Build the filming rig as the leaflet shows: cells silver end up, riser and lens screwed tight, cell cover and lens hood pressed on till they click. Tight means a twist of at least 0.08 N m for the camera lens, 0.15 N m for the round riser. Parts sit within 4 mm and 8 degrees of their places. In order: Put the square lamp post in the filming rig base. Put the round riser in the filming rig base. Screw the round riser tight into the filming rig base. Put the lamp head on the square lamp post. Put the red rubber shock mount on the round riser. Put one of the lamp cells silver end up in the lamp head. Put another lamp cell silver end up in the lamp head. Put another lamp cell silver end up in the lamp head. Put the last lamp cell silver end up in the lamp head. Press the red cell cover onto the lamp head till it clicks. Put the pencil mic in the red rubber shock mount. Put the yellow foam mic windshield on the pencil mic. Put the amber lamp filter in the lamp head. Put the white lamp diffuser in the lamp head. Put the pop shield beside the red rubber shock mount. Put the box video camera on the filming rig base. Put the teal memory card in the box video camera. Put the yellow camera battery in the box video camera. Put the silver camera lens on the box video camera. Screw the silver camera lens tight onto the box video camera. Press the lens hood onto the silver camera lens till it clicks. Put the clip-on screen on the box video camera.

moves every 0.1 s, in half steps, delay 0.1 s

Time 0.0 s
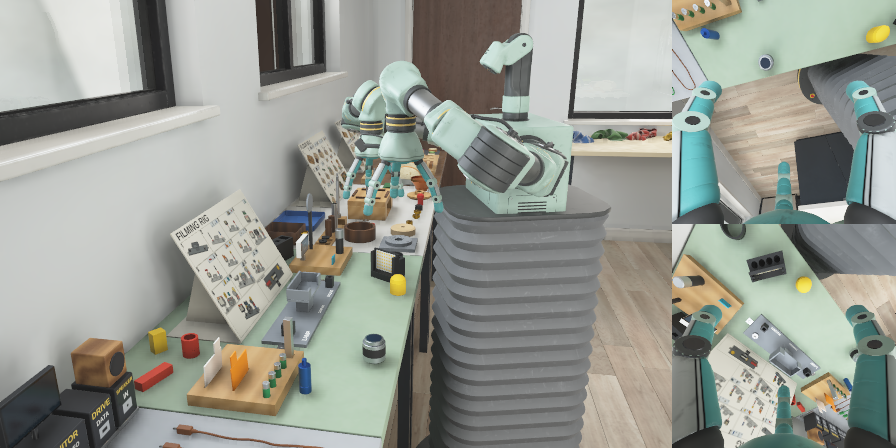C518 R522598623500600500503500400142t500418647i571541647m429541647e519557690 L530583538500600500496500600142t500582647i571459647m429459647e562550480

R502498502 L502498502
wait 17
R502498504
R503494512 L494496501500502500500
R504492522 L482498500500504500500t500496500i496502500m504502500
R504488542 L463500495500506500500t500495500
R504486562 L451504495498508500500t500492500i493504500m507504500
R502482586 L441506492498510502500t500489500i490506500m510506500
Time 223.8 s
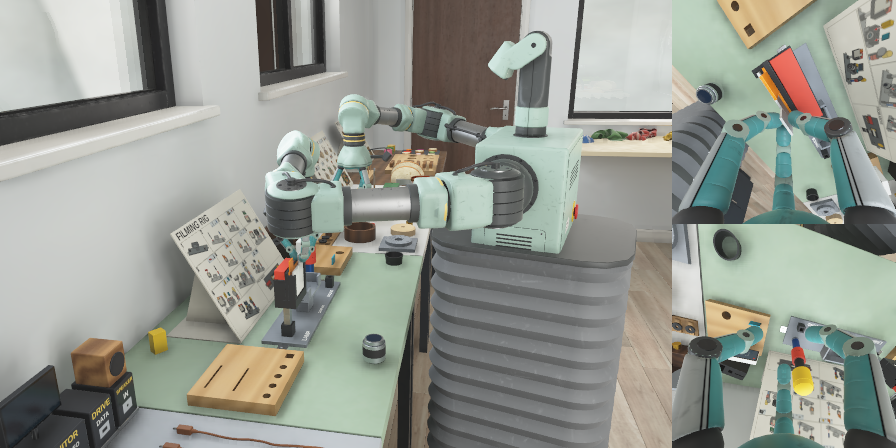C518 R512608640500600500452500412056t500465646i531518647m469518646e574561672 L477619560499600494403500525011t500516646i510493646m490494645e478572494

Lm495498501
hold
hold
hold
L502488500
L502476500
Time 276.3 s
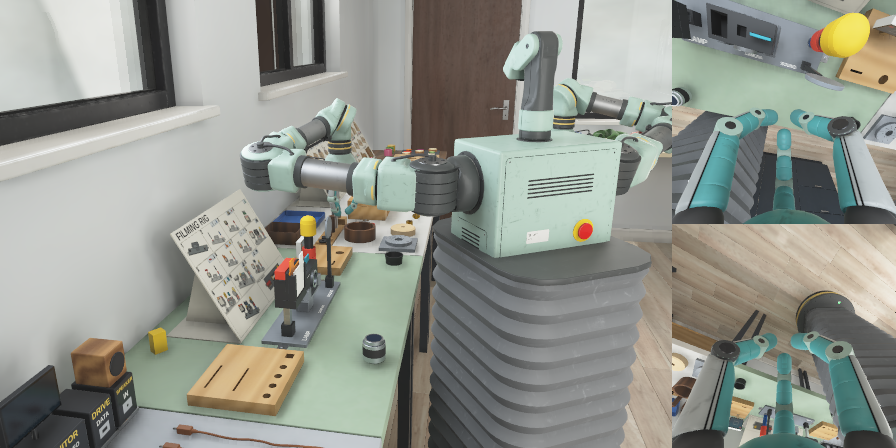C518 R659601646500600500473500404020t500482646i515509647m485509646e718559609 L502607611500600501450500587018t500517646i515492646m485492646e459566560

B500502491
hold
hold
hold
hold
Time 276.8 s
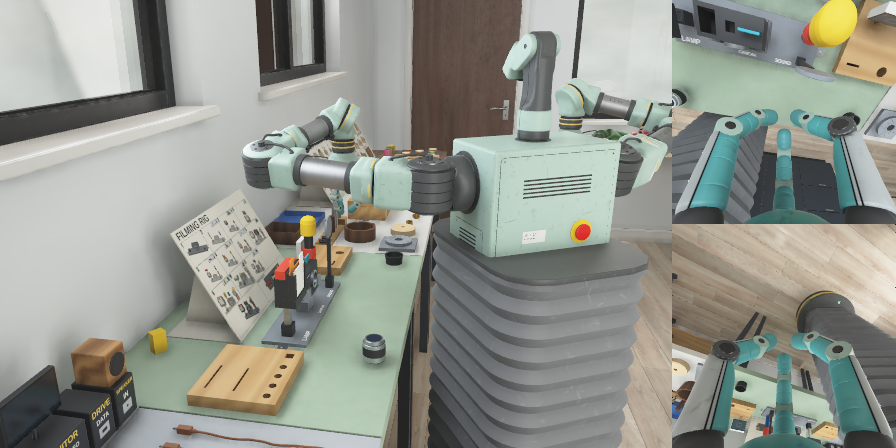C518 R661601645500600500471500404020t500482646i515509647m485509646e719559607 L504607614500600501452499588018t500517646i515492646m485492646e459566562

hold
L491498491
L480498482500502500500
L461500466500504500500
L445502449500506500500
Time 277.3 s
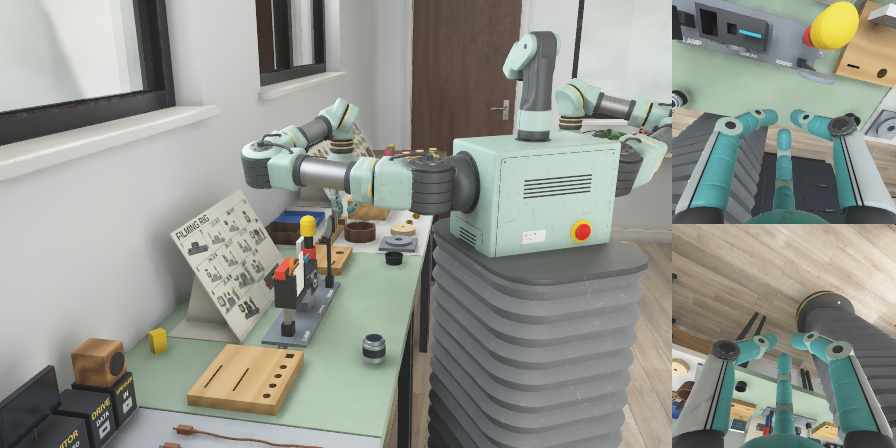C518 R661601644500600500471500404020t500482646i515509647m485509646e719559607 L501607612500600501453499588018t500517646i515492646m485492646e457566557

L425506427500506500500
L413508410500506500500
L404510401500506500500
L402514397500506500500
L402516397500506500500
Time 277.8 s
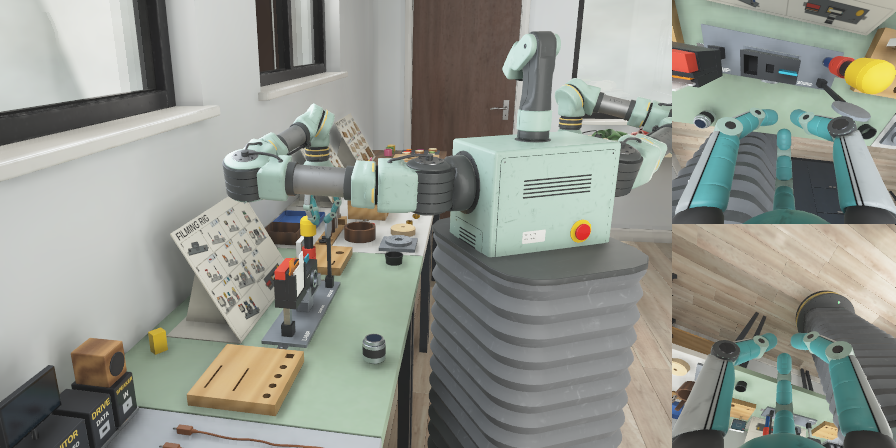C518 R661601644500600500471500404020t500482646i515509647m485509646e719559607 L483609593500600501457499590018t500517646i515492646m485492646e451568528

L402518397500506500500
L402518401500506502500
L402520401498506502500
L400522401498506502500
L398524403498506500500t500503500i503498500m497498500
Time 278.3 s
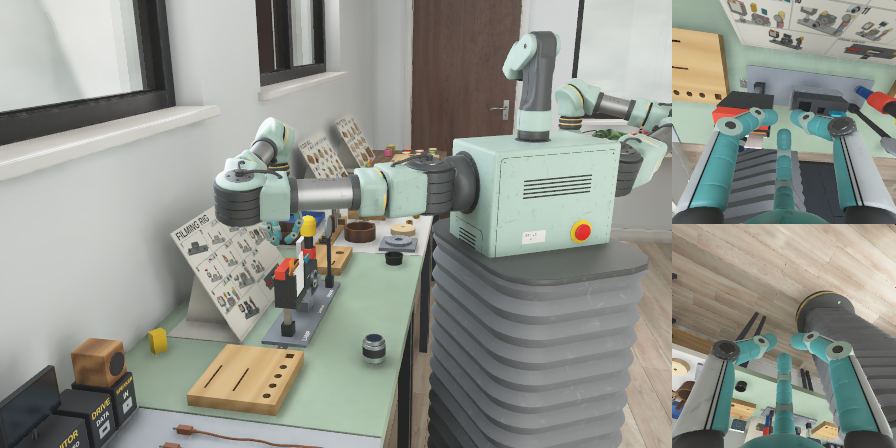C518 R661601644500600500471500404020t500482646i515509647m485509646e718559607 L460614569500600501462500592018t500517646i515492646m485492646e455570497

L397528407500506500500e526506417
L395530409500508502500t500504500i504498500m496498500e528506433
L393534414500508502500t500504500i504498500m497498500e523504448
L392536418498508502500t500505500i504498500m496498500e517498464
L389542428500506502500t500505500i505497500m495497500e507500485
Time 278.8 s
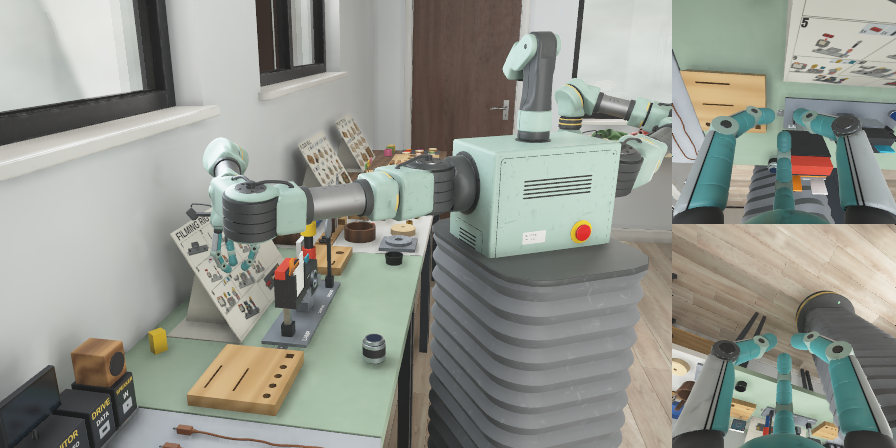C518 R661601644500600500471500404020t500482646i515509647m485509646e718559607 L435622547501600501467500595028t500522646i519489646m481489646e461571481

L386548438500508502500t500504500e496502504
L383558457500508502500t500506500i506496500m494496500e485504530
L385564479498510502500i504498500m496498500e472506561
L394572510498510502500t500507500i507496500m493496500e464510590
L409576537500510502500m495497500
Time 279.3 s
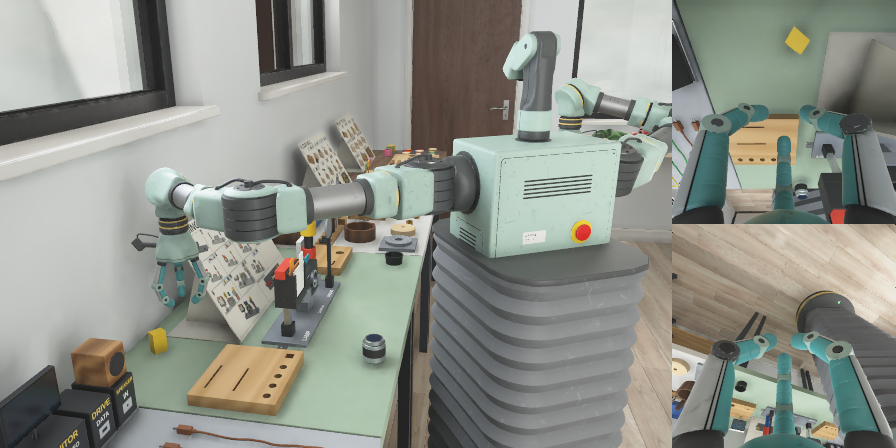C518 R661601644500600500471500404020t500482646i515509647m485509646e718560607 L408636536501600500474500596044t500530646i526485646m474485646e457572490

L431570553500508502500
L453556555500506504500
L474540545500504504500
L500502498499498494500t500501500
hold
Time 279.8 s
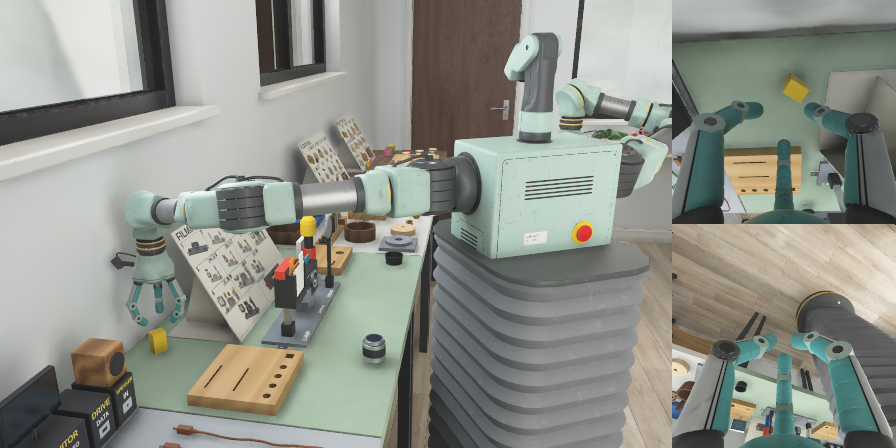C518 R662601644500600500471500404020t500482646i515509647m485509646e718560607 L398645541500600500477500597054t500535646i531482646m470482646e454574501

hold
hold
hold
R502498498 L510496497500494498500
L518496496500486500500
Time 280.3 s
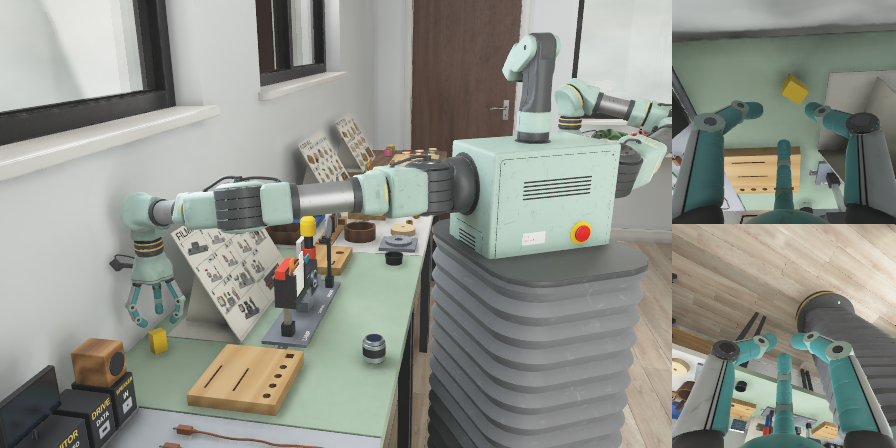C518 R661601644500600500471500404020t500482646i515509647m485509646e718560607 L397646541502600500475500597055t500535646i531482646m470482646e454574501

L520498494500472500500
L518498494500458500500
L512498497500440500500
L504500500498422500500
L500502502498412500500
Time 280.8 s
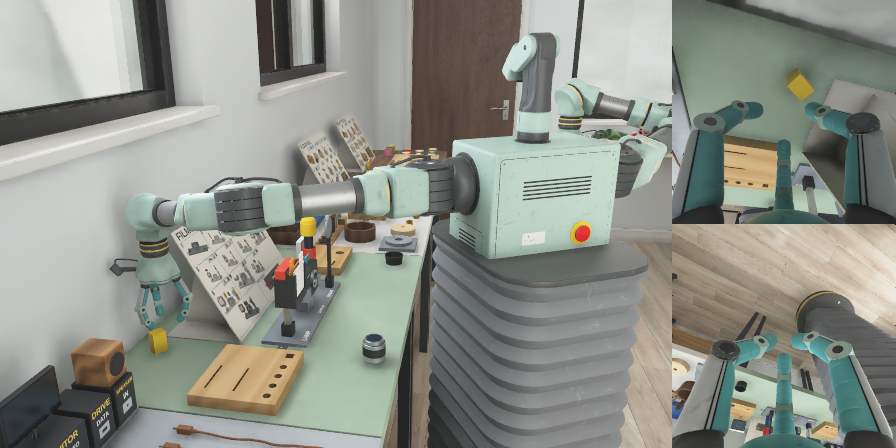C518 R661601644500600500471500404020t500482646i515509647m485509646e718560607 L400646540501600500440501580055t500535646i531482646m470482646e455573498

L498502502498406500500
L498500500500404500500
L496500502500404500500
L495504507500406502500
L491506511498406502500
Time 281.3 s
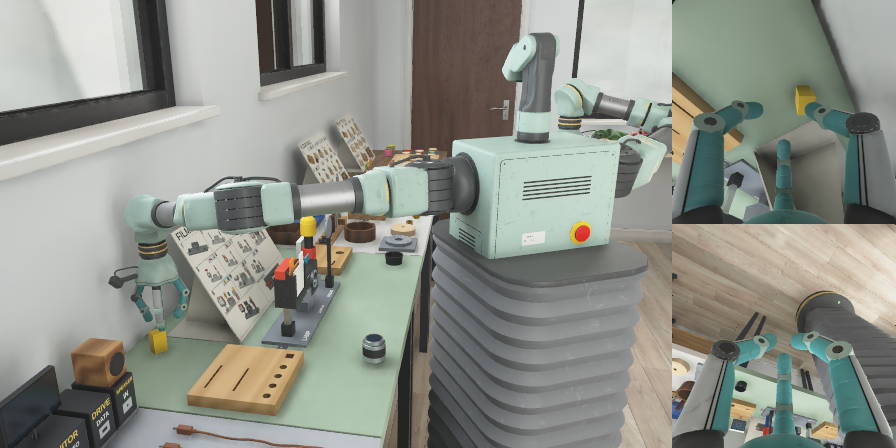C518 R661601644500600500471500404020t500482646i515509647m485509646e718560607 L399647541501600500401501516055t500535646i531482646m470482646e454573500

L487510515498404500500
L484510518498406500500
L484512520500414500500
L485510515500424502500
L491506511500444502500
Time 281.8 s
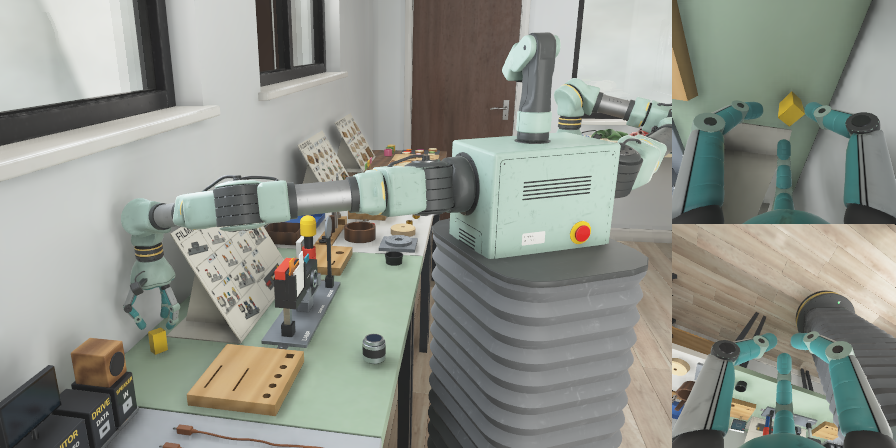C518 R661601644500600500471500404020t500482646i515509647m485509646e718560607 L395651546501600500416501446055t500535646i531482646m470482646e452575508

L495500507498464500500
L498498502500482500500
hold
hold
L504496498
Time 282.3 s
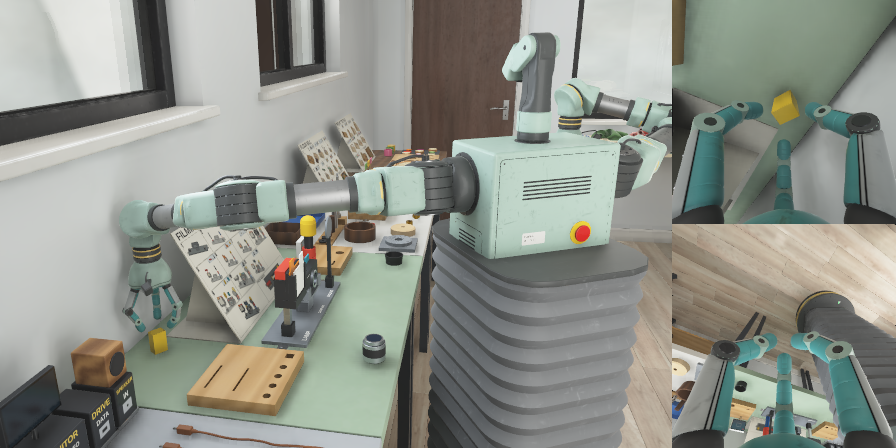C518 R661601644500600500471500404020t500482646i515509647m485509646e718560607 L394651547501600500426501433055t500535646i531482646m470482646e452575511

hold
hold
L502502498
L500508498500502502500
L500520498
L500528500
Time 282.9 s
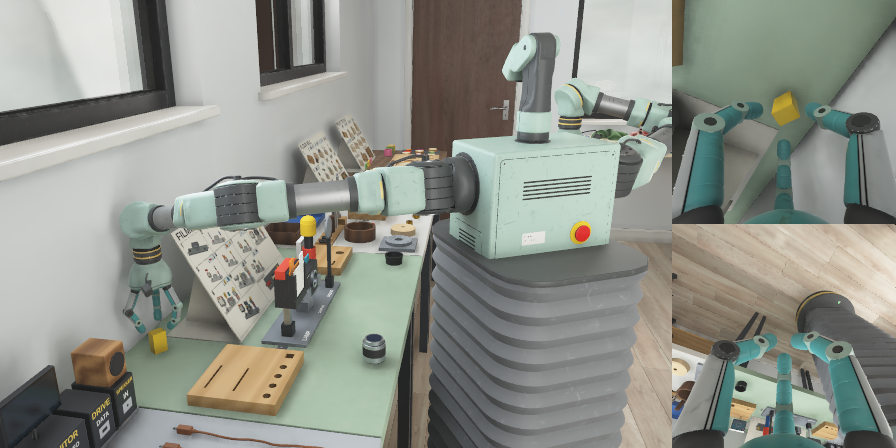C518 R661601644500600500471500404020t500482646i515509647m485509646e718560607 L394653546500600500426500433055t500535646i531482646m470482646e452576511

L502526500
L502518500t500496500i497502500m503502500
L502508498i496502500m504502500
Lt500496500m504502500
L504498498t500496500i496502500m504502500
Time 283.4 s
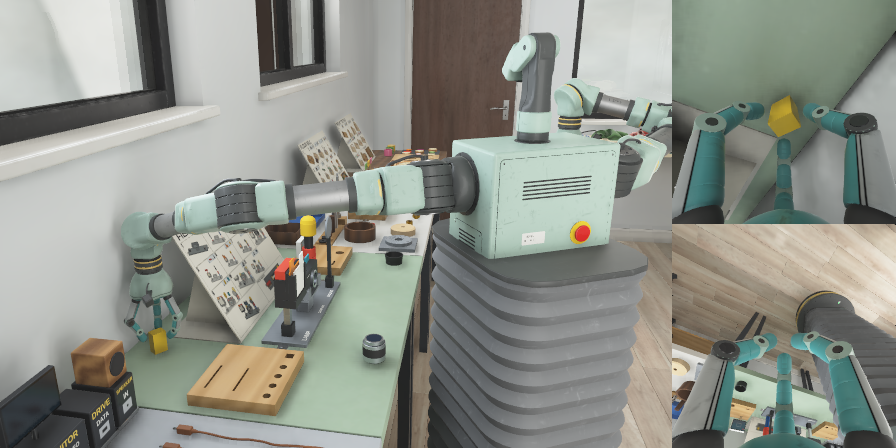C518 R661601644500600500471500404020t500482646i515509647m485509646e718560607 L393658547500600500425500433048t500532646i528484646m472484646e452577513

Lt500496500m504502500
Lt500496500i497502500m504502500
Lt500496500i497502500m504502500
Lt500496500i497502500m504502500
Lt500496500i497502500m504503500
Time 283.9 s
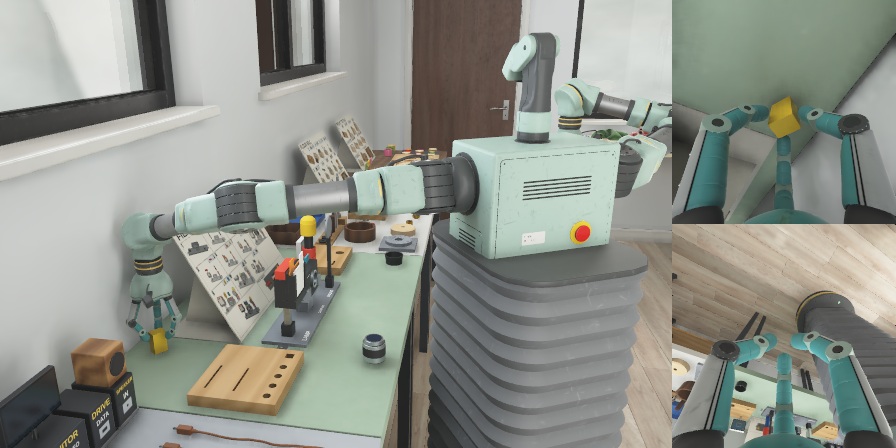C518 R661601644500600500471500404020t500482646i515509647m485509646e718560607 L393658546500600500425500433037t500526646i523486646m478487646e452577513

L502490498t500496500i497502500m504503500
L502484498t500496500i496502500m504503500
L502474500t500496500m504502500
L502468500t500496500i496502500m504502500
L504470500t500496500i501499500m500499500
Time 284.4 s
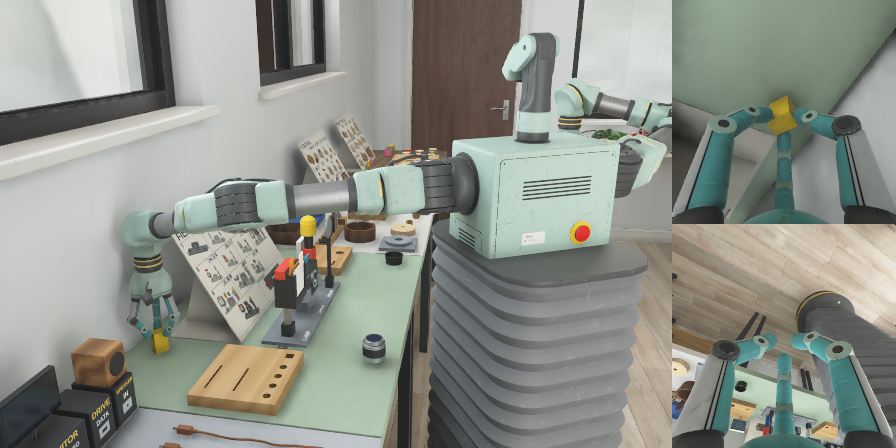C518 R661601644500600500471500404020t500482646i515509647m485509646e718560607 L393655547500600500425500433025t500520646i519489646m483490647e452576512

L504478498t500496500i502499500m498499500
Lt500496500
L502492498t500496500
Lt500496500
Lt500496500
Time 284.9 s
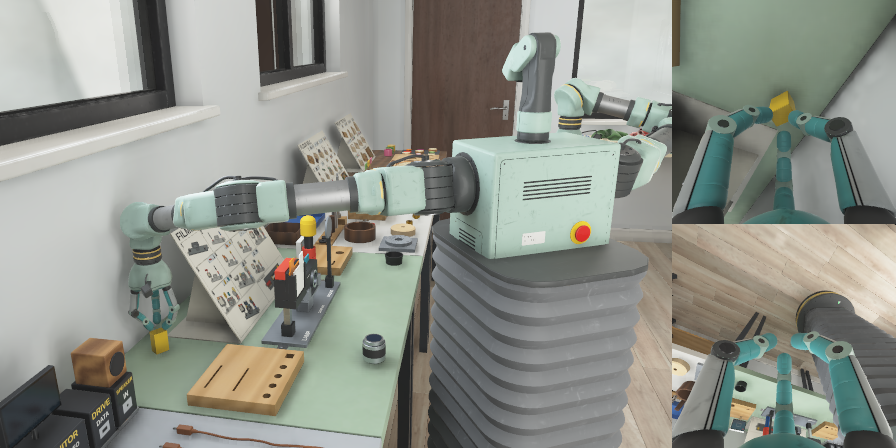C518 R661601644500600500471500404020t500482646i515509647m485509646e718560607 L393652546500600500425500433023t500513646i520488646m482490647e452575511

Lt500496500
Lt500496500
Lt500496500
L504496500t500496500
Lt500498499i496502499m505503499
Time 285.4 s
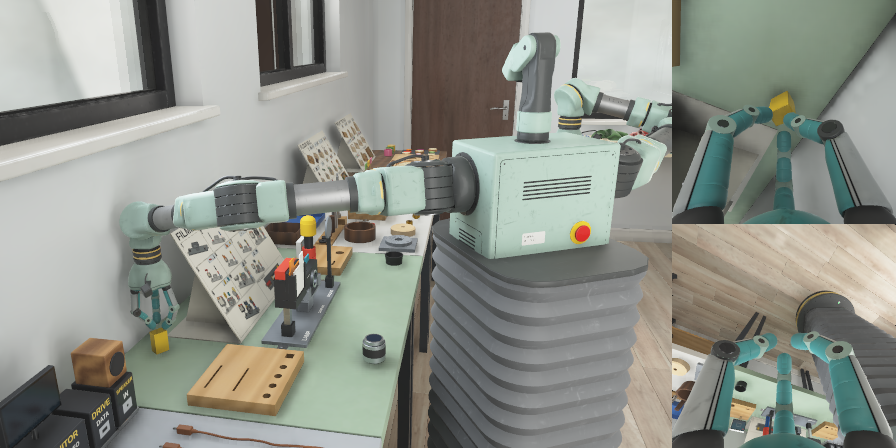C518 R661601644500600500471500404020t500482646i515509647m485509646e718560607 L393652546500600500425500433018t500507646i520488646m482490647e452575511

Lt500492495i488507495m513507494
L504496498t500498500i496502500m504502500
Lt500500502i499501502m502501502
Li500500502
Li497502501m503502501
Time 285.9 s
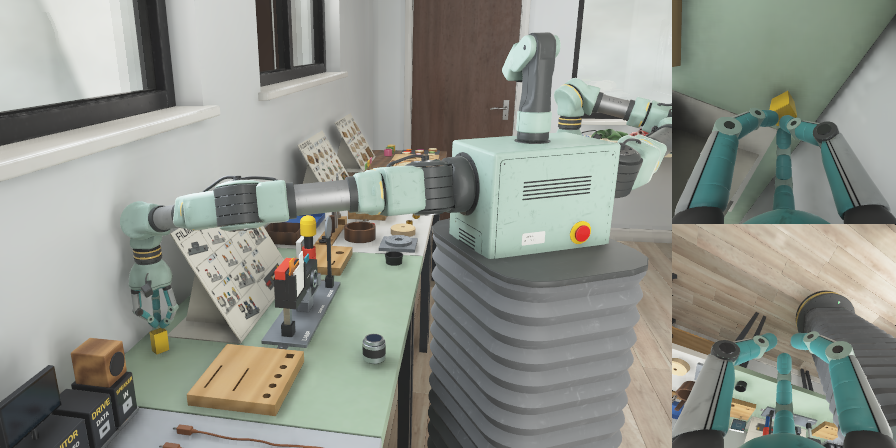C518 R661601644500600500471500404020t500482646i515509647m485509646e718560607 L394652546500600500425500433008t500504646i515491646m488493647e452575510

Lt500510500i498501500m499500500
L504494500t500518499i506497500m491495499
L506492499500502500500t500507500i498501500m500500499
L506490499500504500500t500508500i505497500m494497500
L506492499t500513500i510494500m489494500
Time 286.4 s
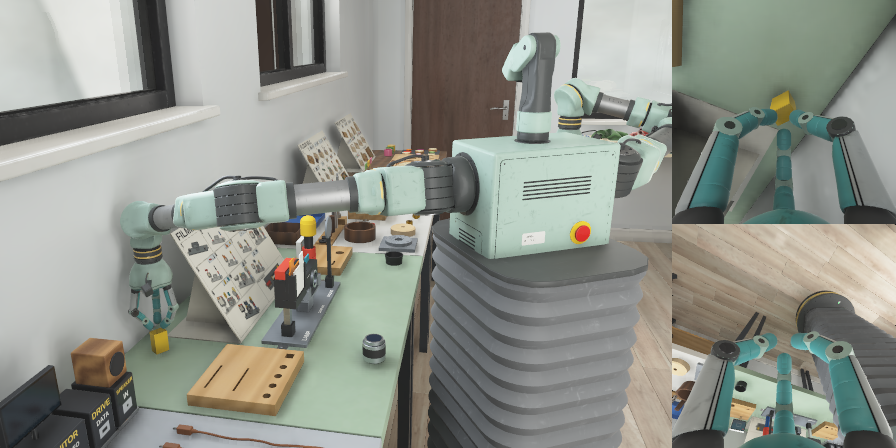C518 R661601644500600500471500404020t500482646i515509647m485509646e718560607 L394652547500600500425500434017t500516647i515492647m486492646e452575510

Lt500518500i516491500m484491500
hold
L502496498t500507500i507496500
hold
Lt500501500
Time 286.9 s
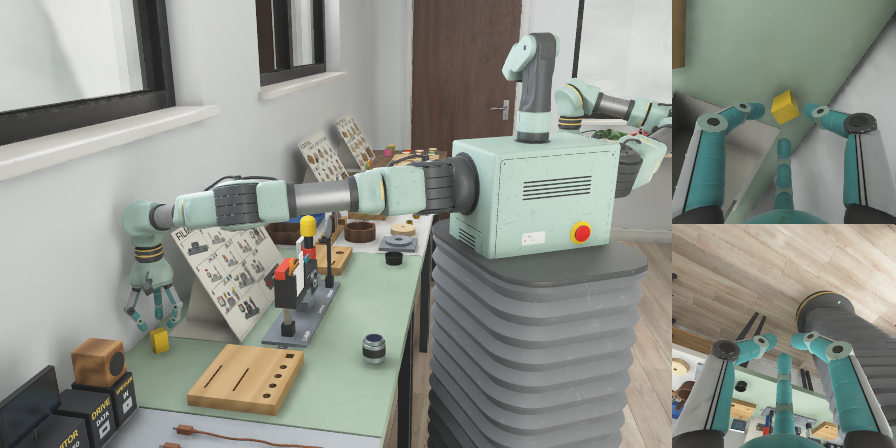C518 R661601644500600500471500404020t500482646i515509647m485509646e718560607 L394651547500600500424500435052t500534647i529483647m471483647e452575510

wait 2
L502502500
L500510500
L500522500500500502500
L500530500
L502526500
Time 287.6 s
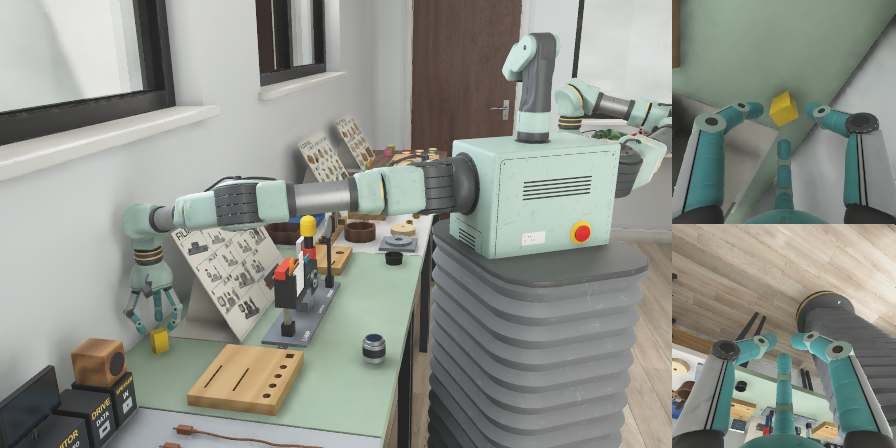C518 R661601644500600500471500404020t500482646i515509647m485509646e718560607 L394654547500600500424500435054t500535647i530483647m470483647e452576511

L502518498t500496500i496502500m504502500
L502508498t500495500
L502504498t500495500i496502500m504502500
Lt500495500i496503500m504502500
Lt500495500i496503500m504502500
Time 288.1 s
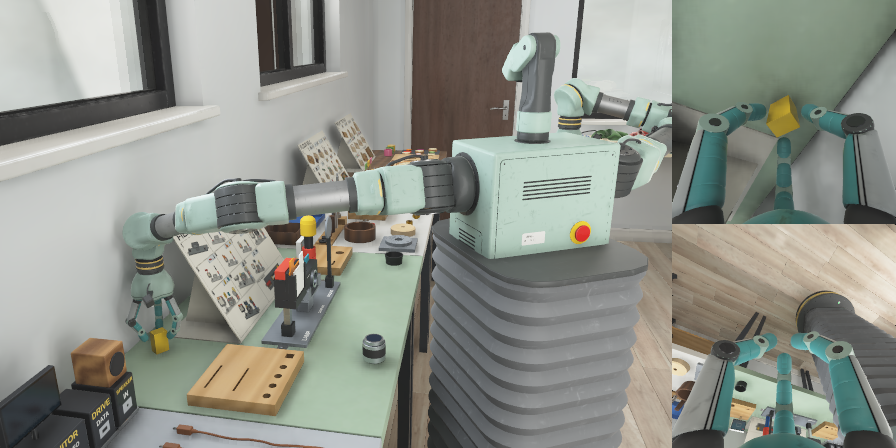C518 R661601644500600500471500404020t500482646i515509647m485509646e718560607 L394658547499600500424500435045t500530647i526485647m474485646e452577512

Lt500495500i496503500m504502500
Lt500495500i495502500m504502500
Lt500495500i495502500m504503500
Lt500495500i495502500m504503500
L502490500t500495500i495503500m504503500
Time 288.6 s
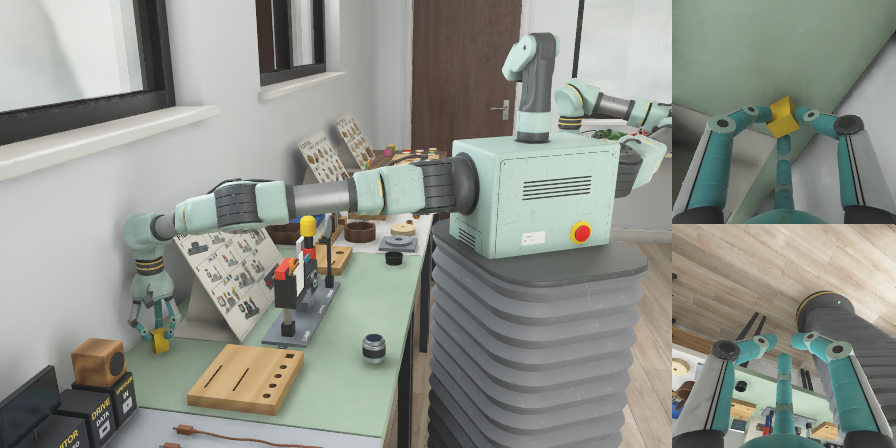C518 R661601644500600500471500404020t500482646i515509647m485509646e718560607 L394658547499600500424500435030t500522647i520488647m479488647e452577513

L502484500t500495500i495503500m504502500
L504474498t500497499i496503498m504502498
L504468498t500492496i488507493m512506494
L504470498t500487492i481511488m519510489
L502476500t500485492i479511488m520511489
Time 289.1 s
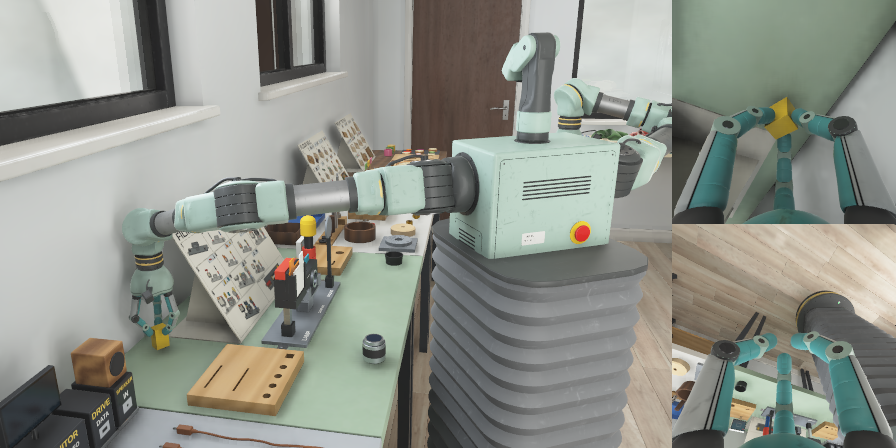C518 R661601644500600500471500404020t500482646i515509647m485509646e718560607 L394654547499600500424500435023t500518646i517491646m482490646e452576511

Li480510489
L502492498t500487494
Lm519509490
hold
hold
L507488493500502500500
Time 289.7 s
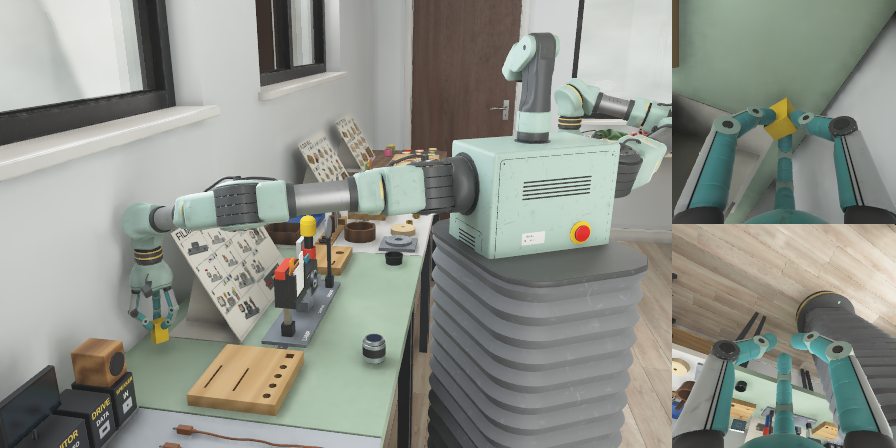C518 R661601644500600500471500404020t500482646i515509647m485509646e718560607 L394652547499600500424500435021t500517645i517491646m482491646e452575510

L513478487500506500500
L522462474500512500500m520508490
L535446465500520500500
L554428459500526498500
L573414463500532498500
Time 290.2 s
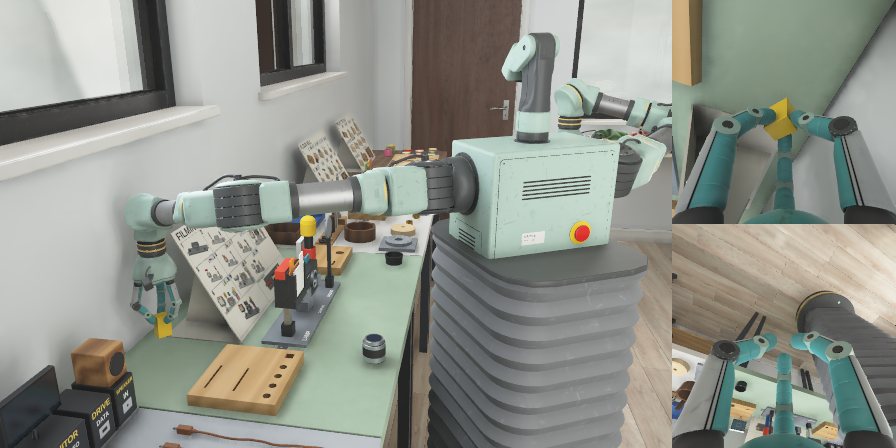C518 R661601644500600500471500404020t500482646i515509647m485509646e718560607 L400643541500600500417500444021t500517645i517491646m482491646e455572498

L586406474500536498500e528484417
L595404489500538498500
L603408506500538498500t500488494i479510488m520507489
L607414522498538498500
L608420538498536496500
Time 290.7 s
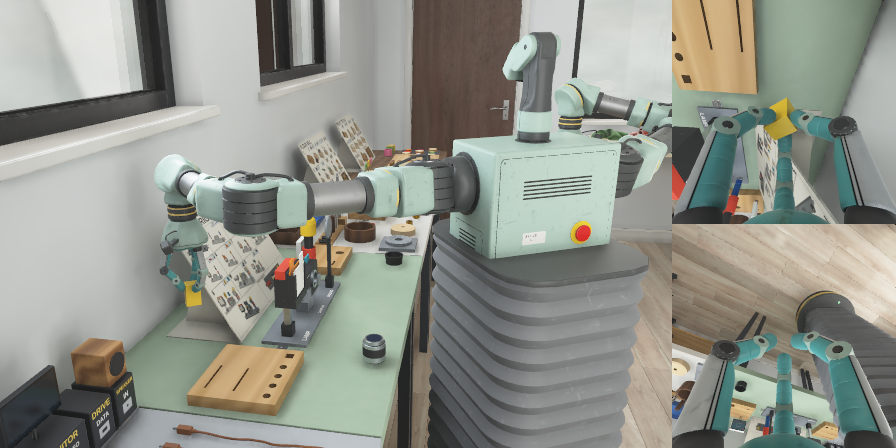C518 R661601644500600500471500404020t500482646i515509647m485509646e718559608 L422622540500600500404499471021t500516645i517491646m483491646e461567482

L607428550500536496500
L608436562500534496500e487494529
L607446570500532496500e478504546
L606456580500530496500e470510569
L602466585500530496500e468514583
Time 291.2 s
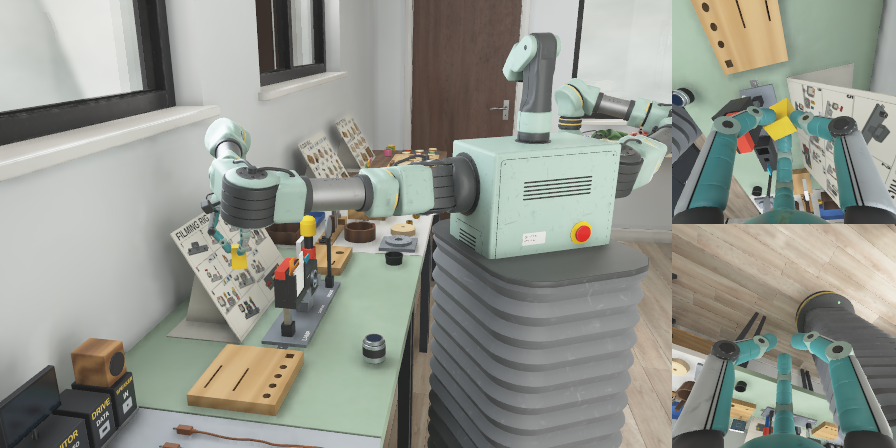C518 R661601644500600500471500404020t500482646i515509647m485509646e718560608 L446608555501600499400501498021t500516645i517491646m483491645e458565488

L601480591500528496500
L595494593500528498500i479509488m521506489
L589516592502526498500
L578538583502524498500
L560558565500518496500
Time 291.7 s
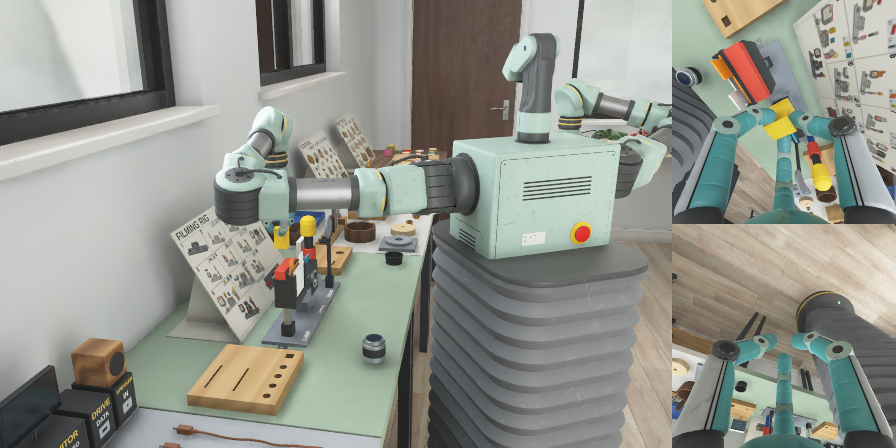C518 R661601645500600500471500404020t500482646i515509647m485509646e718560608 L467609577502600499402502520021t500516645i517490646m483490645e452571512

L542568544500514498500
L524564522502510498500
L511552509
L504532500
L502516498
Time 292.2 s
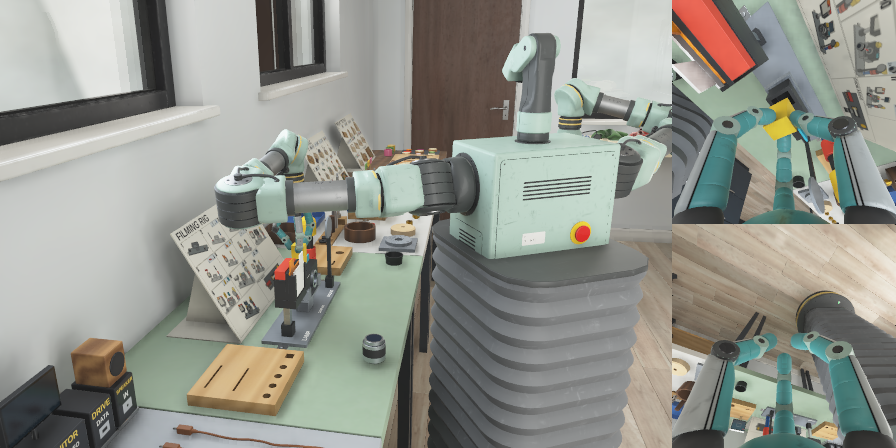C518 R661601644500600500471500404020t500482646i515509647m485509646e718560607 L473623584503600498404503527021t500516645i517490646m483490645e451576518

L500506498t500489495i478508487
L500504498
L502504498
L502502498
hold
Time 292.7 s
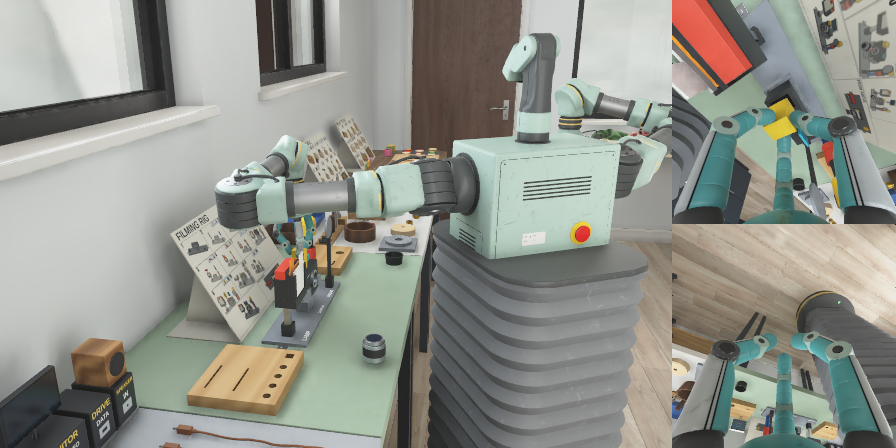C518 R661601644500600500471500404020t500482646i515509647m485509646e718560607 L473625584503600499404503527021t500516645i517490646m483490646e451576518

hold
hold
L502498498
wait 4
L500498498t500491496i477508488m522506489
hold
L498498498
hold
hold
hold
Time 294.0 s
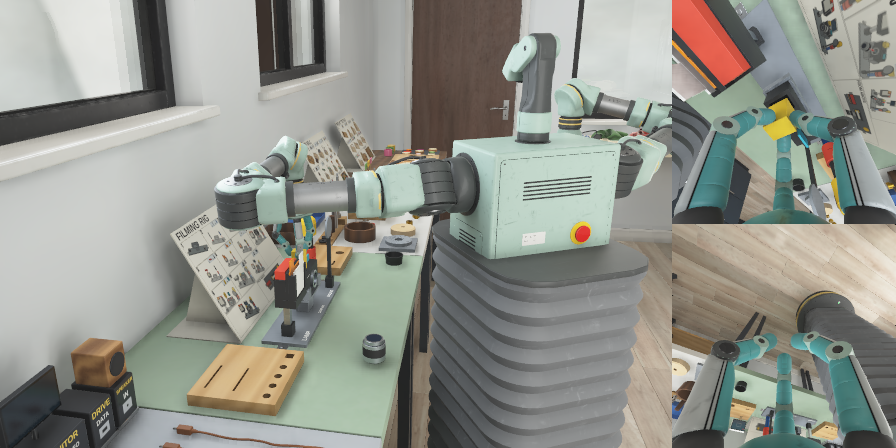C518 R661601644500600500471500404020t500482646i515509647m485509646e718560607 L473625584503600499404503527021t500516645i517490646m483490646e451576518

L500500496
L500504496500496500500
L500504496
L500502496
L500502498
L502502498
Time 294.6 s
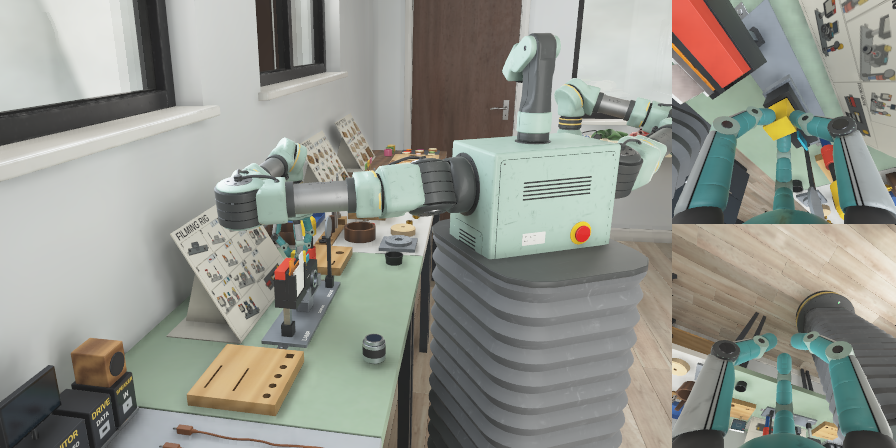C518 R661601644500600500471500404020t500482646i515509647m485509646e718560607 L472626584503600499403503525021t500516645i517490646m483490646e451576517

L502504498
L502504498
L500504498
L502504498
hold
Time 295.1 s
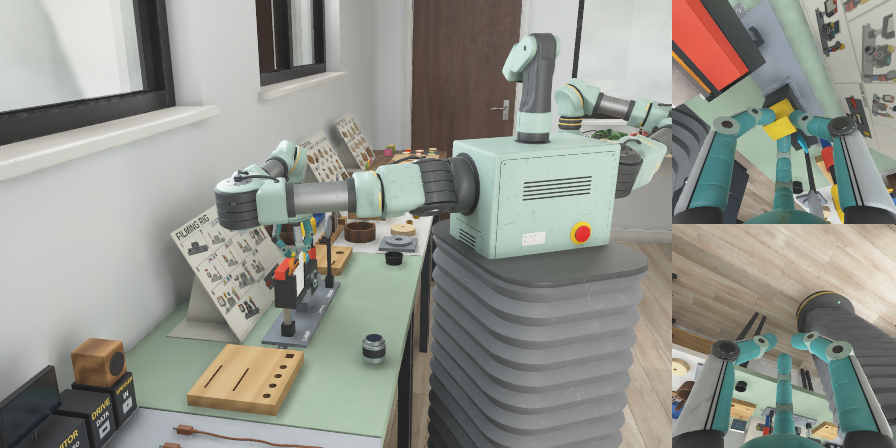C518 R661601644500600500471500404020t500482646i515509647m485509646e718560607 L472628584503600499403503525021t500516645i517490646m483490646e451576517

hold
hold
L500504498
L502512498
L502520498498500500500
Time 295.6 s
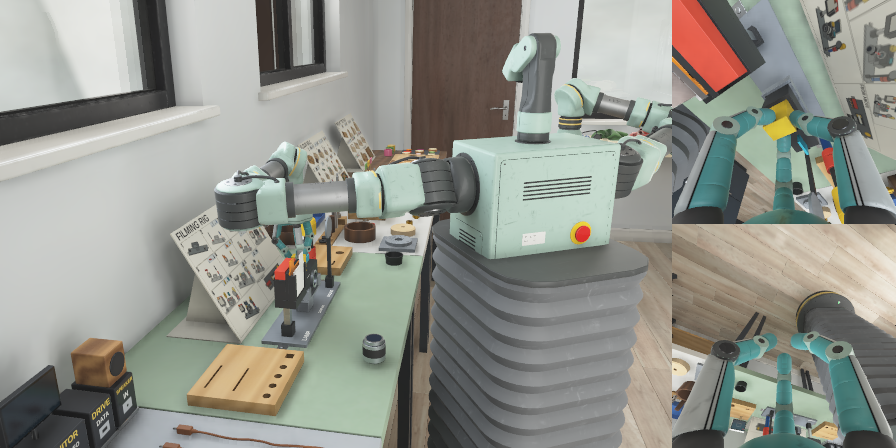C518 R661601644500600500471500404020t500482646i515509647m485509646e718560607 L472629584503600499403503525021t500516645i517490646m483490646e451576517

L504524498t500492496i476507487
L502524498
L502520498
L502512498
L502508498t500494497i483507491m516506492
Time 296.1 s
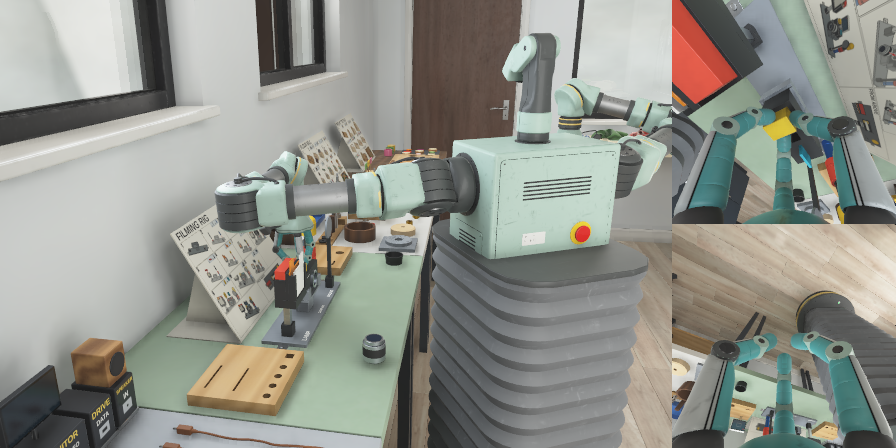C518 R661601644500600500471500404020t500482646i515509647m485509646e718560607 L473635584503600498403504525021t500516645i517490646m483490646e451578517

Lt500498499i494502498m506501498
Lt500501500i501500500m499500500
Lt500502500i501499500m498499500
Lt500503500i502498500m498498500
Lt500504500i503497500m497497500
